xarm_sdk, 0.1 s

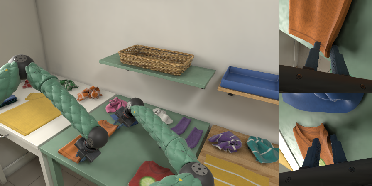R 858 39 830, 0 58 -82, 0 -82 -58, 22. L 559 40 830, 0 57 -82, 0 -82 -57, 22. Base. Camera 61 -545 1558, 77 43 -46, 50 -87 3
right.set_servo_cartesian([858.0, 39.2, 829.5, -144.7, 0.0, 0.0])
right.set_gripper_position(173)
left.set_servo_cartesian([558.5, 40.4, 829.8, -145.1, 0.1, -0.1])
left.set_gripper_position(172)
base.move(0.0, 0.0, 0.0)

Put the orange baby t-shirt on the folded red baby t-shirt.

right.set_servo_cartesian([857.6, 28.4, 839.5, -145.7, 0.0, 0.0])
right.set_gripper_position(196)
left.set_servo_cartesian([558.1, 28.9, 840.1, -145.5, 0.2, -0.1])
left.set_gripper_position(195)
